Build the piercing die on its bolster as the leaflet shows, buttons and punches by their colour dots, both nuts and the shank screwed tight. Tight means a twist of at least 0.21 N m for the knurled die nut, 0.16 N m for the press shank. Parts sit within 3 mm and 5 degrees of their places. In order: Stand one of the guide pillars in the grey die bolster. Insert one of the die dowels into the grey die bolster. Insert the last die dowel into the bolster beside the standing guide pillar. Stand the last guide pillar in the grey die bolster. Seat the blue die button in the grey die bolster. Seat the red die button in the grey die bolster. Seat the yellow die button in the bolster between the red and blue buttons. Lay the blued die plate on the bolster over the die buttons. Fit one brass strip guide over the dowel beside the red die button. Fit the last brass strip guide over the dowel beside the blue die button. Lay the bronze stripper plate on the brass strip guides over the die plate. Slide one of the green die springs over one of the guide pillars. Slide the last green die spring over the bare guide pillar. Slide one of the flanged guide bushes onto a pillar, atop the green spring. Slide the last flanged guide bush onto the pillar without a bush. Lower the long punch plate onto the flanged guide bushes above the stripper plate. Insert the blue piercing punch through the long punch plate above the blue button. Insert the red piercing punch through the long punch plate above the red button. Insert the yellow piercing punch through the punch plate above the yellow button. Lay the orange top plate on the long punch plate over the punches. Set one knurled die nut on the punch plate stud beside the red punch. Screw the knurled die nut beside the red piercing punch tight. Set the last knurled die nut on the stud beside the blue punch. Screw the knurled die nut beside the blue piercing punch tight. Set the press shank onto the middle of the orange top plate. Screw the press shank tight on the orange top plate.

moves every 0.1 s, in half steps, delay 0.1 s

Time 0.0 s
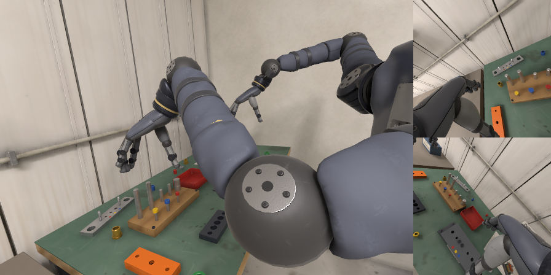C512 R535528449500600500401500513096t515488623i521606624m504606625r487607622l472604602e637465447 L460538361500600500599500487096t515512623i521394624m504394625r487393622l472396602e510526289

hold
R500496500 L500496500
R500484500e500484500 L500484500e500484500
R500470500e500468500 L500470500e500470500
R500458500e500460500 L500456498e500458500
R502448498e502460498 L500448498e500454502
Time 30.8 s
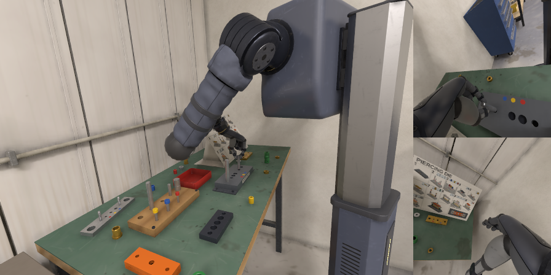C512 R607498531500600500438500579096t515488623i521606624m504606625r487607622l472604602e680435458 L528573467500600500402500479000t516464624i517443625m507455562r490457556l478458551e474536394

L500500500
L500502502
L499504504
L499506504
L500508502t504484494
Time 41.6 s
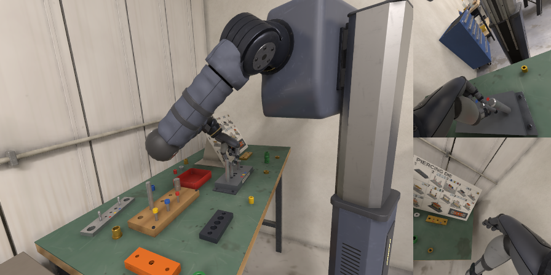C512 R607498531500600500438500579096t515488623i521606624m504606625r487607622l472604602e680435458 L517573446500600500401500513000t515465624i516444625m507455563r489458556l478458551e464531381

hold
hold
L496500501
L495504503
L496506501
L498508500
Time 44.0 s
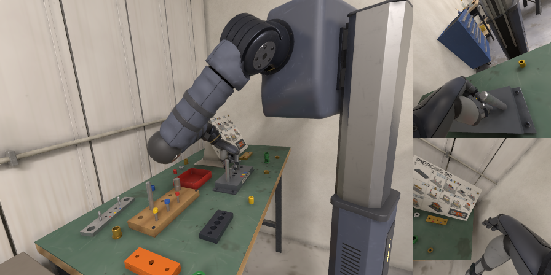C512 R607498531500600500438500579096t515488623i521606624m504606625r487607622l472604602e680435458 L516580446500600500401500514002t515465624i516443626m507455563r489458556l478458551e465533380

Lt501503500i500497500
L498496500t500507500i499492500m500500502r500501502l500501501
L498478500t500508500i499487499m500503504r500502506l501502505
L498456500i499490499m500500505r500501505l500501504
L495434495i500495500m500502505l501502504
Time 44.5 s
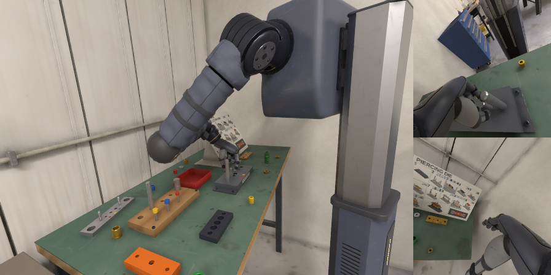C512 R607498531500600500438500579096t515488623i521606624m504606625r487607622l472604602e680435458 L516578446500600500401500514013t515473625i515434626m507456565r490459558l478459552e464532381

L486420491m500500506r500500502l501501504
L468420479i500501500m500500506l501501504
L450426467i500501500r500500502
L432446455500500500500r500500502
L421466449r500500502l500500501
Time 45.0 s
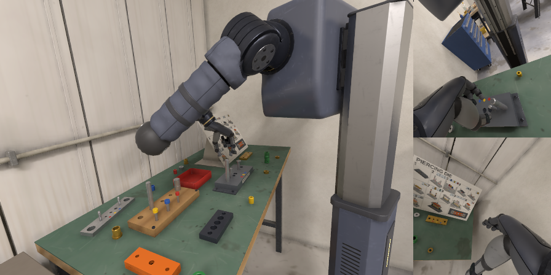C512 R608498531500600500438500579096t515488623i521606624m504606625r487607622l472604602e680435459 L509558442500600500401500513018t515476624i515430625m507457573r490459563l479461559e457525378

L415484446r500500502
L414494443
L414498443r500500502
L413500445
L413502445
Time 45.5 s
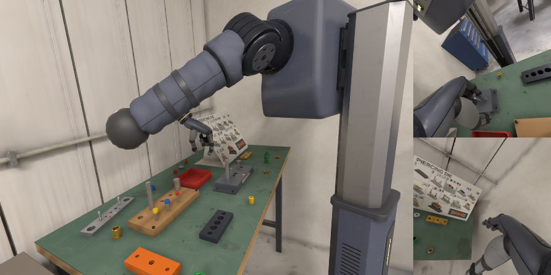C512 R607498531500600500438500579096t515488623i521606624m504606625r487607622l472604602e680435458 L487553427500600501401500513018t515476624i515430625m507456574r490459565l478461559e450514357

L413502445
L413500445
L414500443
L416504444
L417506448
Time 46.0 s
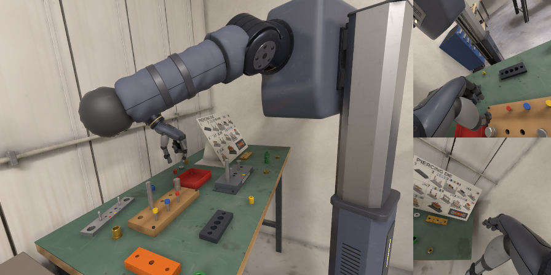C512 R607498531500600500438500579096t515488623i521606624m504606625r487607622l472604602e680435458 L463553411500600501401500513018t515476624i515430625m507456574r490459566l478461560e449503341

L426510452
L437516460
L455524470
L473526482
L488516491
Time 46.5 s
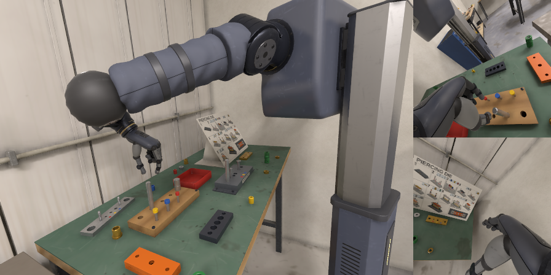C512 R607498531500600500438500579096t515488623i521606624m504606625r487607622l472604602e680435458 L446556400500600501401500513018t515476624i515430625m507456574r490459566l478461560e450498335

L496506499
hold
hold
L500520502
L498540502e500512508
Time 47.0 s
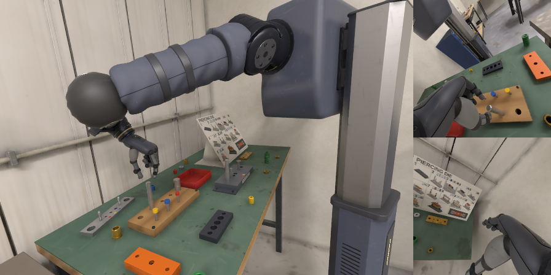C512 R607498531500600500438500579096t515488623i521606624m504606625r487607622l472604602e680435458 L443559398500600500401500514018t515476624i515430625m507456574r490459566l478461560e450499335

L500544502e500512510
L500534502
L500520500
hold
hold
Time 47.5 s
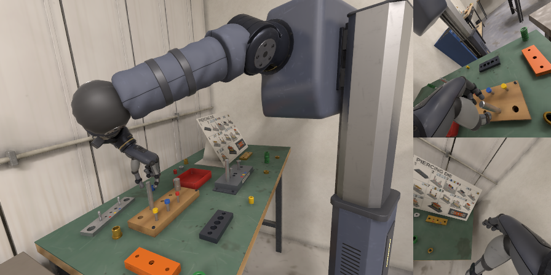C512 R607498531500600500438500579096t515488623i521606624m504606625r487607622l472604602e680435458 L443568399500600500401500514018t515476624i515430625m507456574r490459566l478461560e450502337

hold
Lt500496500i500504500
Lt500495500i500505500
Lt500495500i500505500
Lt500495500i500505500
Lt500496500i500505500
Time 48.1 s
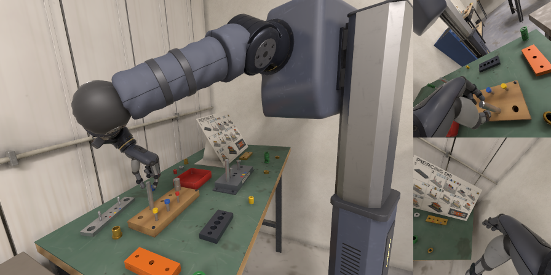C512 R607498531500600500438500579096t515488623i521606624m504606625r487607622l472604602e680435458 L443568399500600500401500514012t515472624i515434626m507456574r490459566l478461560e450502337

Lt500496500i501505500
Lt500496500i501506500
Lt500495500i501506500
Lt500496499i500505499r500500499
Lt500489496i501511496m500500498r500500497l501499498
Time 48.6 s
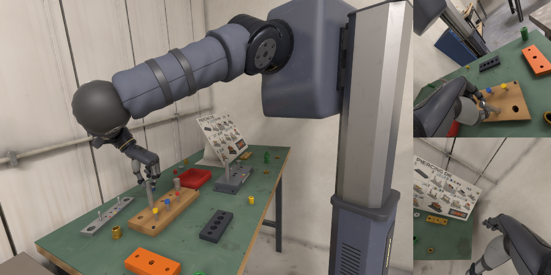C512 R607498531500600500438500579096t515488623i521606624m504606625r487607622l472604602e680435458 L443568399500600500401500514005t515467625i516440626m507456574r490459566l478461560e450502337

Lt502482493i503517492m500500497
Lt502481493i503517493m500500497r500500497l501499497
L500500500t502480493i503518493m500500497r500500497
Lm500500497l500500498
Lm500500497r500500497l500500498
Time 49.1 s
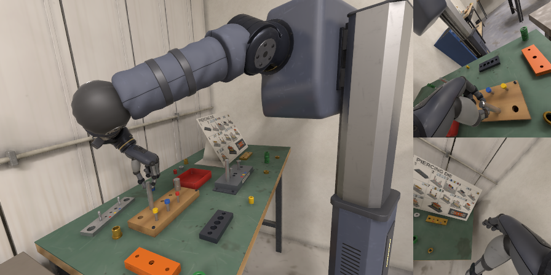C512 R607498531500600500438500579096t515488623i521606624m504606625r487607622l472604602e680435458 L443568399500600500401500514003t515466624i516441625m507456570r490459563l479460556e450502337

Li503519493m500500497l500500498
hold
L500496500m500500497r500499497l500499498
L500480500
L500460500m500500497r500499497l500499498
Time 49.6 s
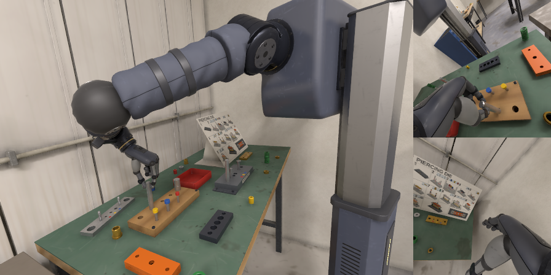C512 R607498531500600500438500579096t515488623i521606624m504606625r487607622l472604602e680435458 L443568399500600500401500514003t515466624i516441626m507456566r490459559l478459553e450502337

L504438503
L511422508498500500500
L532420525m500499499r500499499l500499499
L554432544
L569452559
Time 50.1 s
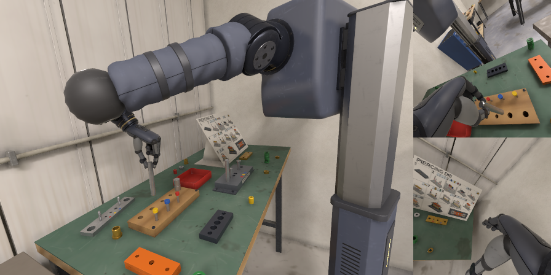C512 R607498531500600500438500579096t515488623i521606624m504606625r487607622l472604602e680435458 L448550402500600500401500514003t515466624i516441626m507455563r490458556l478458551e449497336

L578472567
L582488568
L582496568
L584498569e500536569
L584498569e501530574
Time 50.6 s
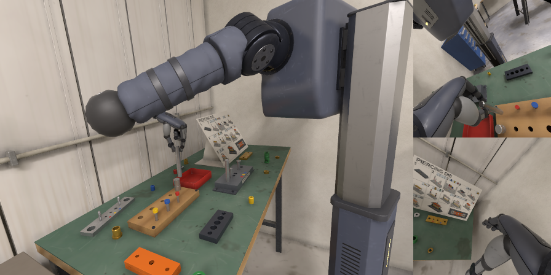C512 R607498531500600500438500579096t515488623i521606624m504606625r487607622l472604602e680435458 L469545421500600499401500514003t515466624i516441626m507455563r490458556l478458551e447505350

L584498569
L581500570
L582500568
L584498569
L584498569
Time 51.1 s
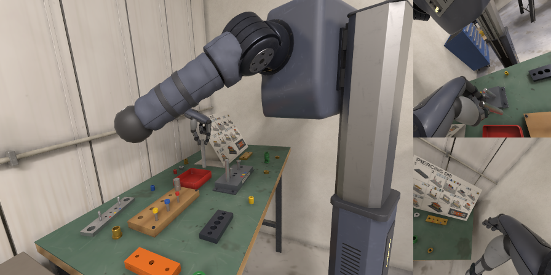C512 R607498531500600500438500579096t515488623i521606624m504606625r487607622l472604602e680435458 L489545438500600499401500514003t515466624i516441626m507455563r490458556l478458551e450514372

L582498568
L582498568
L584498569
L584502569
L582508568
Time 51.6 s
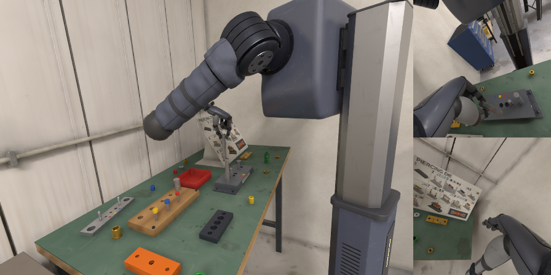C512 R607498531500600500438500579096t515488623i521606624m504606625r487607622l472604602e680435458 L514545459500600499401500514003t515466624i516441626m507455563r490458556l478458551e459519396

L577522563
L568536557
L549550541
L530556525
L514548511
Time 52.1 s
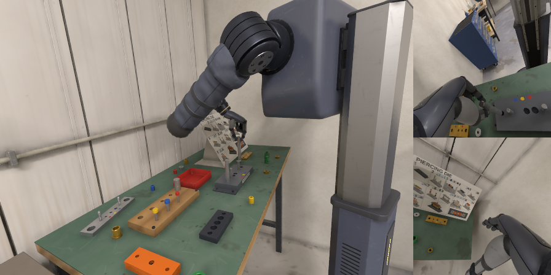C512 R608498531500600500438500579096t515488623i521606624m504606625r487607622l472604602e680435458 L532554475500600499401500513003t515466624i516441626m507455563r490458556l478458551e473522413

L504536503
L500520500
hold
hold
hold
